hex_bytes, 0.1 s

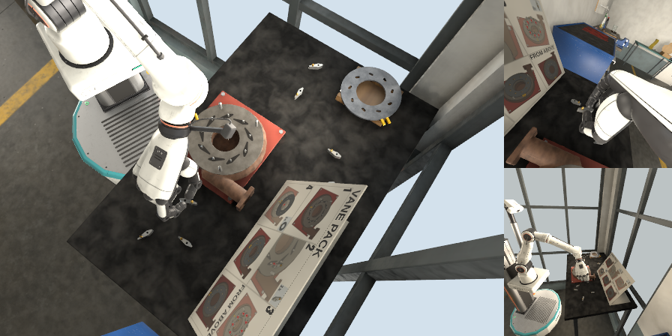R -157 786 180, 14 97 -21, -57 -9 -81, 0, tips 25 51 154, 26 79 156, 9 64 90, -14 60 81, -31 59 73. Base. Camera 881, 0 95 32, 100 0 0

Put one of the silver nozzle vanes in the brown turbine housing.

7DB6CD7D2815809786FFF800800800800800800800800800800800800800800800800800800
